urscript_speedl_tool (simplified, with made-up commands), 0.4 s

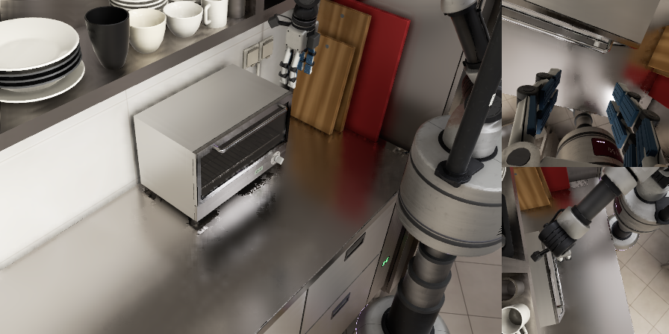R 163 804 1371, -1 99 11, 59 -8 81, 72. Camera 1259, 3 64 76, 100 -4 0

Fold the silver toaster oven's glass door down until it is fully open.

speedl(in_tool([-0.003, -0.041, 0.082, -0.18, 0.22, -0.65]), a=5)
rq_move(203)
